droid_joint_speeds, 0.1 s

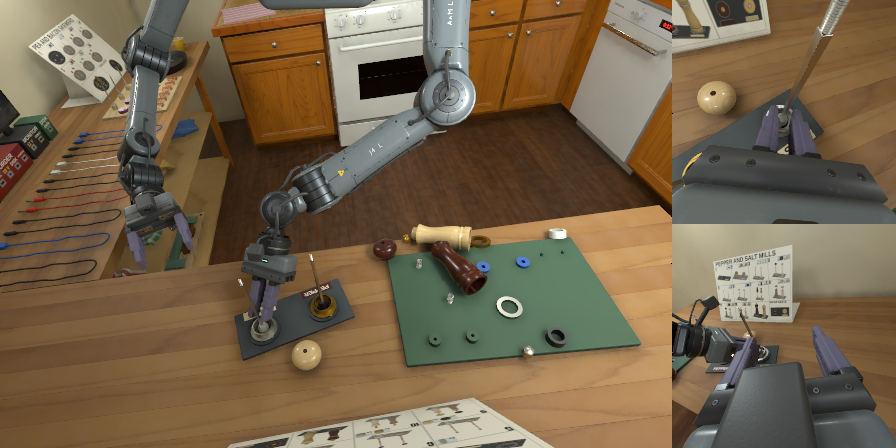R joints 15 42 -41 87 -9 15 38, 581 -171 187, 70 69 -18, 70 -71 0, 78. L joints 37 13 -76 69 5 -50 -112, 599 8 64, 70 -7 -71, -10 -99 0, 18. Torso joints 701. Base. Camera 898 328 686, -64 -28 -71, -29 95 -11

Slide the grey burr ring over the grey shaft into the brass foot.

[0.00, 0.00, 0.00, 0.00, 0.00, 0.00, 0.00, 0.17, -0.09, 0.35, -0.16, 0.77, 0.20, -0.41, -0.02, 0.48, 0.000, 0.000, 0.000, 0.00]
